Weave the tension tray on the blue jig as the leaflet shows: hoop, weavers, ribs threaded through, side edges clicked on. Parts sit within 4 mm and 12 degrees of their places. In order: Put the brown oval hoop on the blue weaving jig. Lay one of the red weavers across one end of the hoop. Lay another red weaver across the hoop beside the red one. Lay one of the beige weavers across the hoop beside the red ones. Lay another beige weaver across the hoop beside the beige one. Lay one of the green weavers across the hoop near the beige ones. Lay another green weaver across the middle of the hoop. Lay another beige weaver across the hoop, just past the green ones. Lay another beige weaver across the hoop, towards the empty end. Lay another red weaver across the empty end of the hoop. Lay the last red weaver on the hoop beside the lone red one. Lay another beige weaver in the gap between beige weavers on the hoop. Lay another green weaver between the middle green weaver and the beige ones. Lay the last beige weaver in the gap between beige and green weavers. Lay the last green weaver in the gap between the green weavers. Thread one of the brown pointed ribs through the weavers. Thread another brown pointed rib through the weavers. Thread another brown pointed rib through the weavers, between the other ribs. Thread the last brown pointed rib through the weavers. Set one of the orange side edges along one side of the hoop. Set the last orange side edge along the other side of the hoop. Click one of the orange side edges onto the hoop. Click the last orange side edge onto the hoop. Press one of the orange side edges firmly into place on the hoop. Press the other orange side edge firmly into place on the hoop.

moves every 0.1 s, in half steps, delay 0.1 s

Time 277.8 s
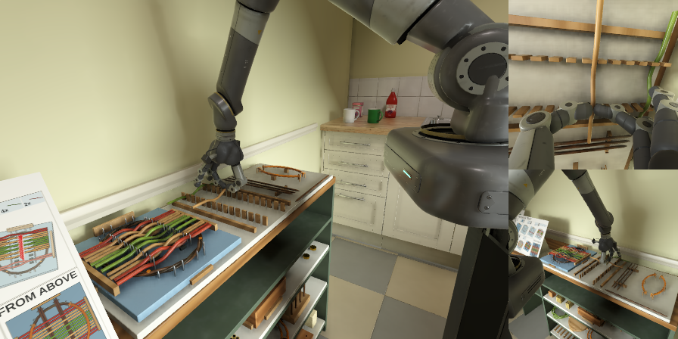C518 R475581461492599514418486556001t500487657i530602673m500511660r470601673e521438402

R481448457500500497500i500495502r500497502
R471466432502500496500
R464488412502500496500
R460498403501500494500
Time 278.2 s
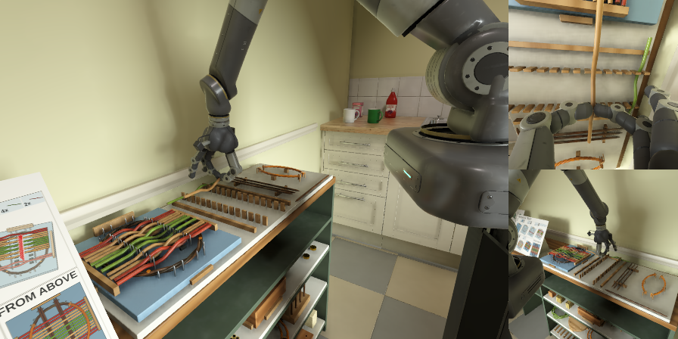C518 R471571451493599514418487556000t500487658i530596676m500511660r470596676e523432392

R461500400501500494500
R461502400502500496500i500499501r500499500
R459502399502500496500
R459502399
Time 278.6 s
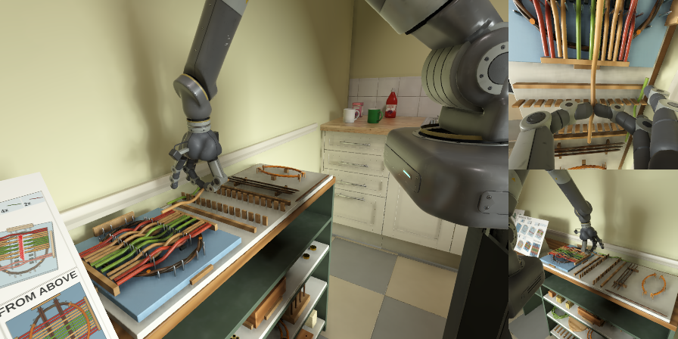C518 R463571432496599515418488556000t500487658i530596676m500511660r470595676e519432377

R459502399499500496500
R459500402501500494500
R460502406502500496500
R465508417
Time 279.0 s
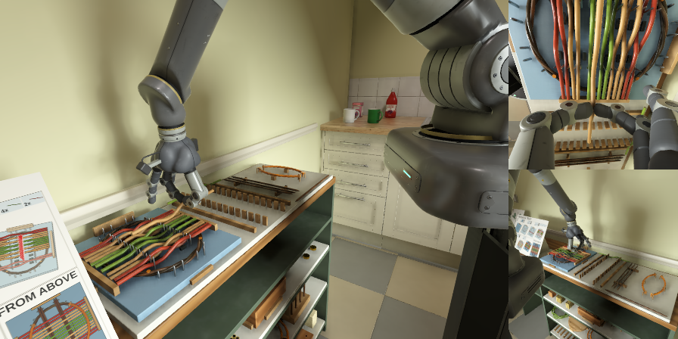C518 R453571407500599516418491556000t500487658i530595677m500511660r470594676e516434362

R475516434500500497500
R486526463
R492528486
R499518498
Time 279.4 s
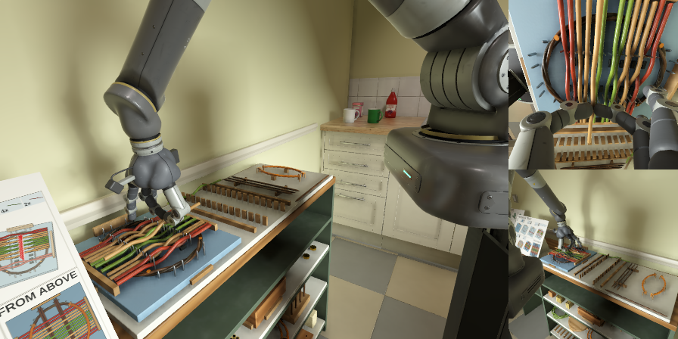C518 R447574393502598517417492556000t500487658i530595677m500511660r470594676e513439354

hold
hold
R500500500
hold
